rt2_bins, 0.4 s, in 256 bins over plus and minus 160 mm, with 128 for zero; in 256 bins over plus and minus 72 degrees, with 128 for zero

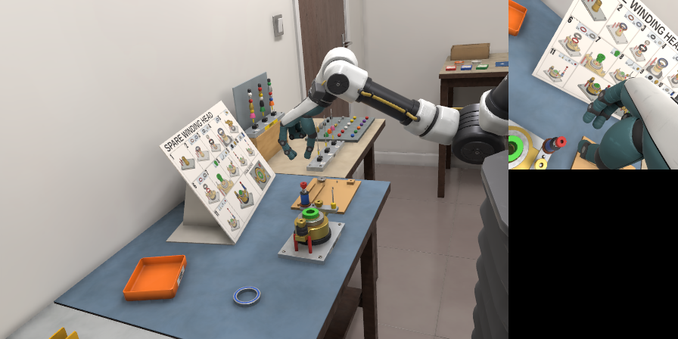R 496 -379 201, 0 0 -100, 99 -12 0, 21, tips 15 29 124, 23 65 125, 6 65 125, -10 40 66, -21 39 59. Base. Camera 249 582 567, 33 -87 -37, -94 -31 -13

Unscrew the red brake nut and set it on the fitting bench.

0 128 130 119 127 128 87 200 128 128 128 128 128 128 128 128 128 128 128 128 128 128 128 128 128 128
